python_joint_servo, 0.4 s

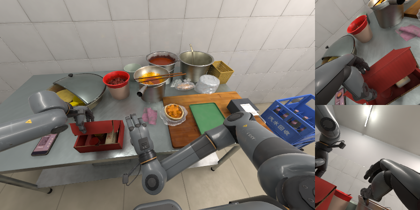R joints 55 35 -106 116 -64 -99 118, 426 59 223, 90 31 -30, 31 -1 95, 26, tips 17 25 124, 25 68 125, 6 68 124, -13 40 67. L joints 40 92 -55 131 59 -57 59, 502 280 149, -18 0 -98, -98 3 18, 58, tips 16 -9 124, 27 -83 125, 6 -83 124, -13 -41 62. Torso joints 671. Base. Head -8 46. Camera 128 -11 627, 69 -10 -72, -14 -99 0
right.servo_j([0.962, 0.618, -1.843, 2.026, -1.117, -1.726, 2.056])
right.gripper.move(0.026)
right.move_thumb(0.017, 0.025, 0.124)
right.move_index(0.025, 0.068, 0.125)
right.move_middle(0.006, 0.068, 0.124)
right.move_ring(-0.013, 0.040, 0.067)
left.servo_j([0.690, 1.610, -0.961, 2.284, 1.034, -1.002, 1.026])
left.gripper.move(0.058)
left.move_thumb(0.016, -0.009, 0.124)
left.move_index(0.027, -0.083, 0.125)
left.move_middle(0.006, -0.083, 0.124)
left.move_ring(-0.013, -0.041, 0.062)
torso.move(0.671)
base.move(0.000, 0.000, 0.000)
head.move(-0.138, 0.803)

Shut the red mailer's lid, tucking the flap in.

right.servo_j([0.962, 0.617, -1.842, 2.024, -1.115, -1.725, 2.056])
right.move_thumb(0.017, 0.026, 0.124)
right.move_ring(-0.013, 0.040, 0.066)
left.servo_j([0.375, 1.726, -0.971, 2.379, 0.319, -0.718, 1.491])
left.gripper.move(0.043)
left.move_thumb(0.018, -0.016, 0.124)
left.move_middle(0.006, -0.081, 0.124)
left.move_ring(-0.013, -0.041, 0.063)
